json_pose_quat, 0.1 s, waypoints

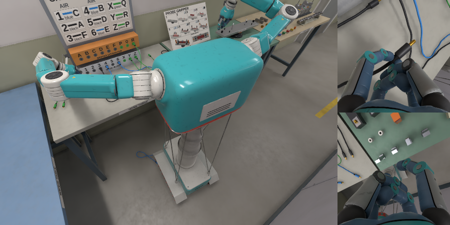R 400 -404 1118, 19 7 -98, -92 -33 -20, 0, tips 0 18 96, 15 0 123, 0 -16 68, -15 0 123. L 497 504 957, 17 -59 -79, 23 -76 61, 0, tips 0 -18 96, 9 0 121, 0 16 68, -8 0 121. Base. Camera -424 404 1597, 55 -29 -78, -45 -89 1
{"right": {"position": [0.400, -0.404, 1.118], "rotation": [0.083, -0.813, 0.573, -0.058], "gripper": 0.000, "thumb": [0.000, 0.018, 0.096], "index": [0.015, 0.000, 0.123], "middle": [0.000, -0.016, 0.068], "ring": [-0.015, 0.000, 0.123]}, "left": {"position": [0.497, 0.504, 0.957], "rotation": [0.321, 0.936, 0.137, 0.046], "gripper": 0.000, "thumb": [0.000, -0.018, 0.096], "index": [0.009, 0.000, 0.121], "middle": [0.000, 0.016, 0.068], "ring": [-0.008, 0.000, 0.121]}, "base": [0.000, 0.000, 0.000]}

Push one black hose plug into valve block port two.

{"right": {"position": [0.400, -0.404, 1.117], "thumb": [0.000, 0.023, 0.084], "middle": [0.000, -0.016, 0.075]}, "left": {"position": [0.493, 0.527, 1.029], "rotation": [0.383, 0.899, 0.196, 0.079], "thumb": [0.000, -0.024, 0.085], "index": [-0.005, 0.000, 0.112], "middle": [0.000, 0.017, 0.076], "ring": [0.004, 0.000, 0.114]}, "base": [0.000, 0.000, 0.001]}
